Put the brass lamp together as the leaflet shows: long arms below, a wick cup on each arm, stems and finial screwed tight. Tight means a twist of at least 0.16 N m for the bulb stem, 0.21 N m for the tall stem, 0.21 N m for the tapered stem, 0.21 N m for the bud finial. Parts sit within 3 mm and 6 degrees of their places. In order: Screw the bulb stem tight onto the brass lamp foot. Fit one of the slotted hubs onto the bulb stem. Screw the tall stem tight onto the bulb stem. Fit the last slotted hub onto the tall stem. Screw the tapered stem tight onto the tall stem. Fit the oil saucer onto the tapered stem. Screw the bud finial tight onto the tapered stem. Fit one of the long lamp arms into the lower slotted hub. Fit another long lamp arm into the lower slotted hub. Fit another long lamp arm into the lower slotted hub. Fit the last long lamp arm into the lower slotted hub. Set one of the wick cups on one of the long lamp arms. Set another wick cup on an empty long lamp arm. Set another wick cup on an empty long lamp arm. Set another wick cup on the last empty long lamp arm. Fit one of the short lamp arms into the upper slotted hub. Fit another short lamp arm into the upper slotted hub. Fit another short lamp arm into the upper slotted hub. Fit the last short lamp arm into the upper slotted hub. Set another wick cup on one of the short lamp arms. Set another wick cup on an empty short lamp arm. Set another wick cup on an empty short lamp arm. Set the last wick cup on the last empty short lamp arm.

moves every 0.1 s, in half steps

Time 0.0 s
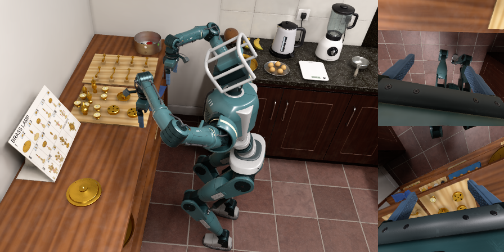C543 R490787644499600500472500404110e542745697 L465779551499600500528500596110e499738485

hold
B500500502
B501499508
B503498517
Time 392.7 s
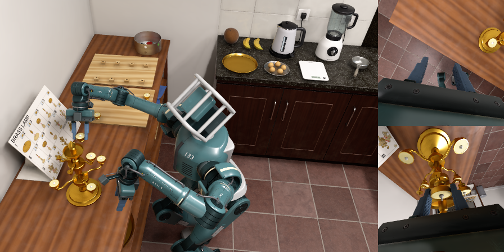C543 R395786520499584446600499497040e426788599 L451775433470595492475500597055e530754410

R487524484
R492518494
R498514499499500502500
R500514500
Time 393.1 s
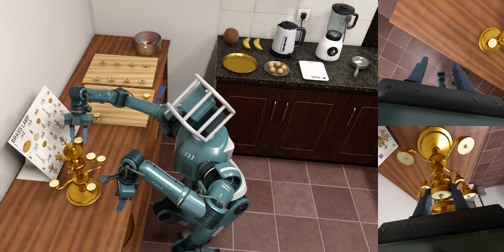C543 R393790518499584445600499497040e426790599 L451775433470595492475500597055e530754410

R500514500
R500512500
hold
hold
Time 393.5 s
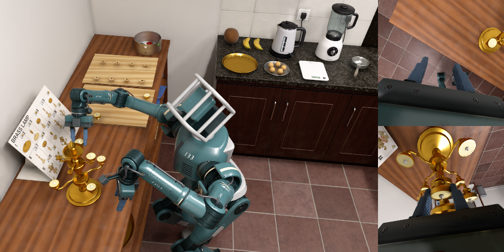C543 R393792518499584445600499497040e426791600 L451775433470595492475500597055e530754410

R500500500
hold
hold
hold
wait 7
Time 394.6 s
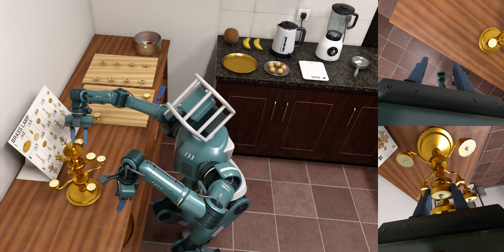C543 R393793518499584445600499497040e426791600 L451775433470595492475500597055e530754410

hold
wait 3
R500504500
R500510500
hold
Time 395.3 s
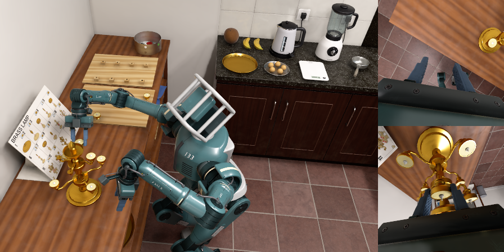C543 R393793518499584445600499497040e426792600 L451775433470595492475500597055e530754410

R500502500500500500514
R500502500
hold
hold
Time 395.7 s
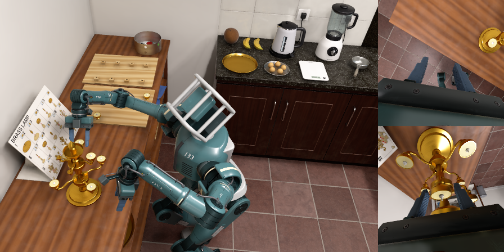C543 R393794518499584445600499497054e426792600 L451775433470595492475500597055e530754410

R500496500
R500480500
R501466506
R499476530503502500500
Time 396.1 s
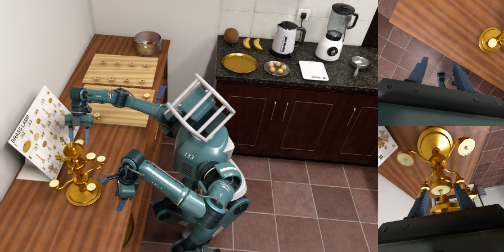C543 R393790519499584445600499497054e426790599 L451775433470595492475500597055e530754410

R498500560
R501540575503502500500
R503570574
R500570554500502500500
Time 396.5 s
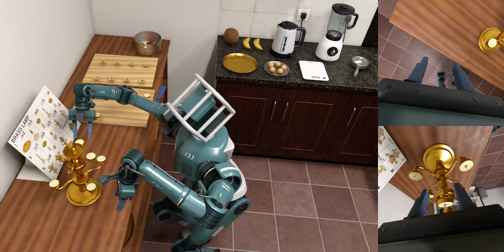C543 R394797533498585447600499496054e431794611 L451775433470595492475500597055e530754410

R498552534498502499500
R499526514498500499500
R499508504
hold
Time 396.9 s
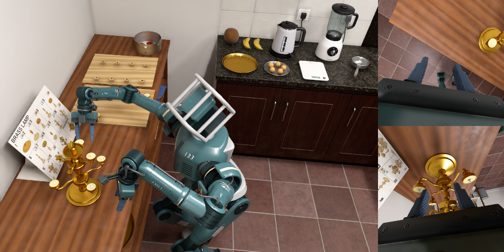C543 R393804537498584446600499495054e434797617 L451775433470595492475500597055e530754410

hold
hold
R498496499 L500494500
R500486500e502482501 L500486500e500486500
R500476500e502470504 L500476500e501474498
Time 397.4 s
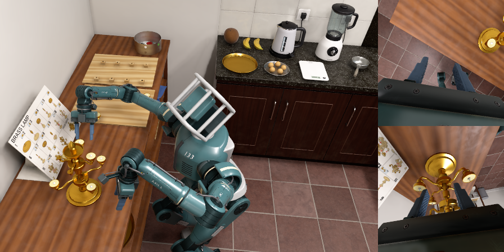C543 R393802537498584446600499495054e434796617 L451773433470595492475500597055e530752411

R500466500e502464501 L500468500e501466498
R500460500e500462500 L500460500e500462500
R500452500e498458499 L500452500e499458502
R500450500e498456496 L500450500e498456503
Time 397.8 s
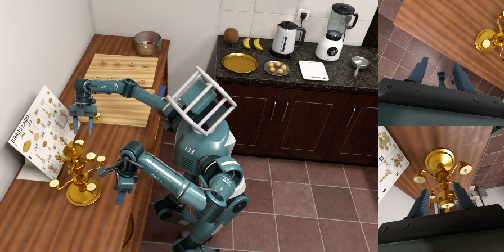C543 R393794537498584446600499495054e434788617 L451765433470595492475500597055e530744411

R500454500e498458499 L500454500e499458502
R500460500e500460500 L500460500e500460500
R500460500e500460500 L500460500e500460500
R500462500e502460501 L500462500e501460498
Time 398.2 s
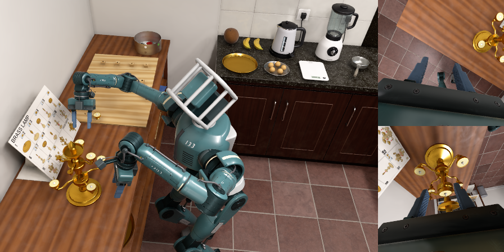C543 R393783537498584446600499495054e434779616 L451754433470595492475500597055e530735411

R500458500e500458500 L500456500e500458500
R500458500e500458500 L500458500e500458500
R500460500e502460501 L500460500e500460500
R500460500e500460500 L500460500e500460500
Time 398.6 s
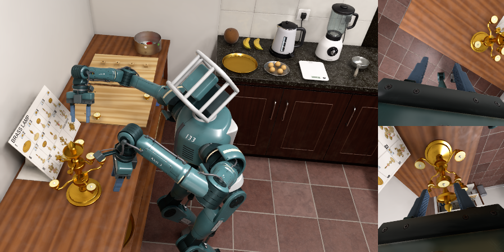C543 R393775537498584446600499495054e434770616 L451745433470595492475500597055e530726411

R500460500e500460500 L500460500e500460500
R500460500e500460500 L500462500e500460500
R500460500e500460500 L500460500e500460500
R500462500e502460501 L500460500e500460500
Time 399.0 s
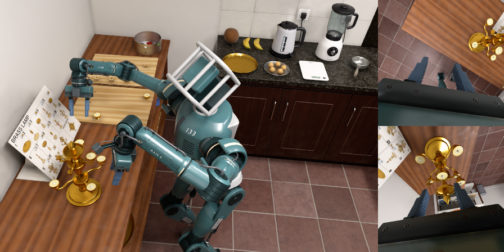C543 R393766537498584446600499495054e434761616 L451737433470595492475500597055e530718411

R500460500e500460500 L500460500e500460500
R500460500e500460500 L500460500e500460500
R500460500e500460500 L500460500e500460500
R500462500e502462501 L500462500e500460500
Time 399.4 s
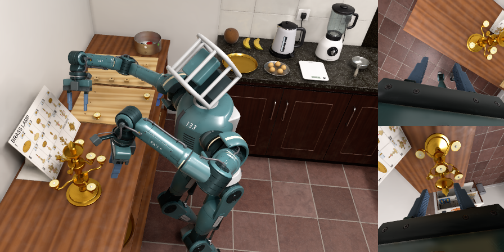C543 R393757537498584446600499495054e434752616 L451728433470595492475500597055e530709411

R500462500e500462500 L500462500e500460500
R500460500e500460500 L500460500e500460500
R500460500e500460500 L500460500e500460500
R500462500e502460501 L500462500e500460500
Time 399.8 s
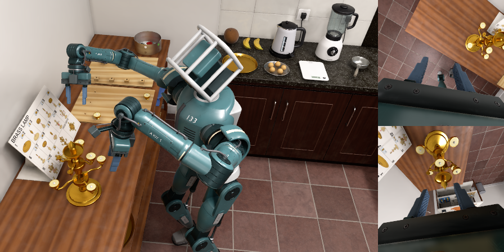C543 R393749537498584446600499495054e434744616 L451720433470595492475500597055e530700411

R500468500e502462504 L500468500e501462498
R500474500e502466504 L500474500e502468494
R500484500e502480501 L500484500e501480496
hold
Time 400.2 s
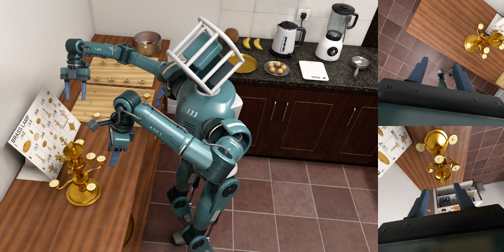C543 R393744537498584446600499495054e434737617 L451715433470595492475500597055e530693410

hold
hold
hold
R500522523504492501500
R498550547507480501500
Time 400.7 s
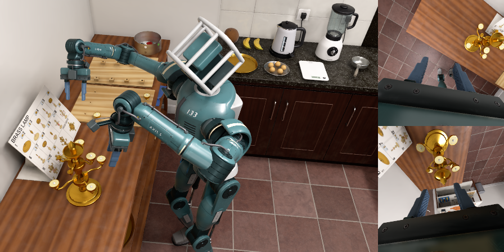C543 R393746539499585447600499498054e435737618 L451715433470595492475500597055e530694410

R497576574513470500500
R495592593516464502500
R493598599517460504500
R493600602517458504500
